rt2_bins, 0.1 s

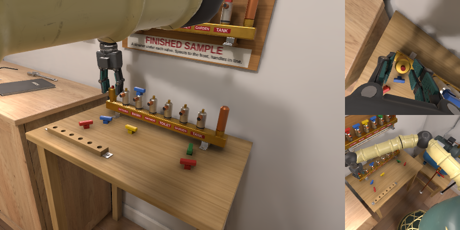R 708 343 869, 9 2 -100, 54 -84 3, 46. Camera 283 -379 1131, 68 61 -40, 70 -71 9

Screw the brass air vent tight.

0 128 129 128 129 129 130 150
